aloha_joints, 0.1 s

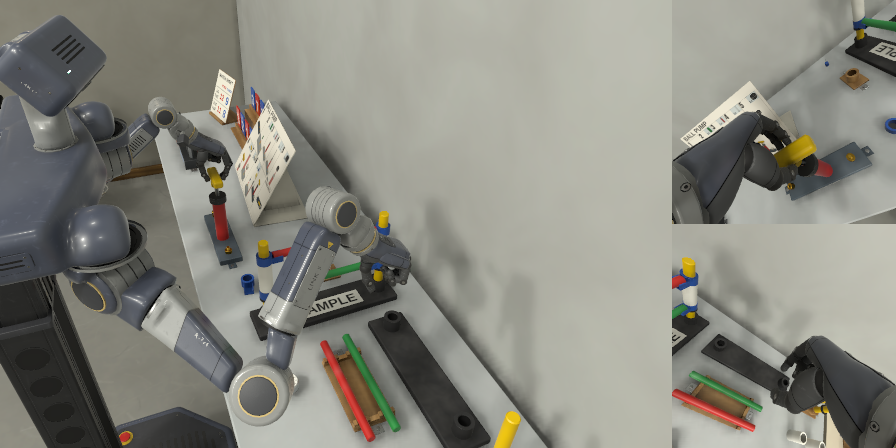R joints 46 68 -45 98 47 -102 24, 541 -271 344, 0 0 -100, 100 -1 0, 17, tips 15 24 124, 15 70 125, 6 44 74, -10 40 66, -22 39 59. L joints 107 51 -66 122 63 -90 -1, 346 408 246, -1 0 -100, -100 -3 1, 29, tips 15 -24 124, 23 -67 125, 6 -68 125, -10 -43 56, -22 -42 51. Torso joints 601. Base. Camera 168 -906 1012, 32 74 -59, 92 -38 2
[1.862, 0.896, -1.150, 2.122, 1.104, -1.576, -0.014, 0.30, 0.015, -0.024, 0.124, 0.023, -0.067, 0.125, 0.006, -0.068, 0.125, -0.010, -0.043, 0.056, -0.022, -0.042, 0.051, 0.795, 1.188, -0.785, 1.703, 0.817, -1.775, 0.418, 0.18, 0.015, 0.024, 0.124, 0.015, 0.070, 0.125, 0.006, 0.044, 0.074, -0.010, 0.040, 0.066, -0.022, 0.039, 0.059, 0.601, 0.000, 0.000, 0.000]

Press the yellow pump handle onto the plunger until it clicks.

[1.863, 0.895, -1.151, 2.119, 1.103, -1.575, -0.017, 0.36, 0.015, -0.022, 0.124, 0.023, -0.070, 0.125, 0.006, -0.071, 0.125, -0.010, -0.041, 0.060, -0.022, -0.041, 0.053, 0.795, 1.188, -0.785, 1.703, 0.817, -1.775, 0.418, 0.18, 0.015, 0.024, 0.125, 0.015, 0.069, 0.125, 0.006, 0.044, 0.074, -0.010, 0.040, 0.066, -0.022, 0.039, 0.059, 0.601, 0.000, 0.000, 0.000]
